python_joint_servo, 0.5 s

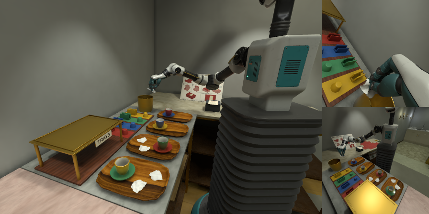R joints 14 54 106 54 -55 1, 559 -427 208, 33 3 -94, 92 21 33, 0, tips 15 40 125, 24 47 125, 6 47 126, -10 43 56, -22 42 51. Torso joints 374. Base. Camera 514 676 445, -2 -95 -32, -100 1 2
arm.servo_j([0.242, 0.947, 1.857, 0.947, -0.960, 0.017])
arm.gripper.move(0.000)
arm.move_thumb(0.015, 0.040, 0.125)
arm.move_index(0.024, 0.047, 0.125)
arm.move_middle(0.006, 0.047, 0.126)
arm.move_ring(-0.010, 0.043, 0.056)
arm.move_little(-0.022, 0.042, 0.051)
torso.move(0.374)
base.move(0.000, 0.000, 0.000)

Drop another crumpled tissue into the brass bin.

arm.servo_j([0.395, 0.774, 1.464, 0.767, -0.746, -0.033])
arm.move_thumb(0.021, 0.084, 0.099)
arm.move_index(0.016, 0.028, 0.114)
arm.move_middle(0.003, 0.027, 0.111)
arm.move_ring(-0.011, 0.043, 0.056)
arm.move_little(-0.021, 0.041, 0.051)
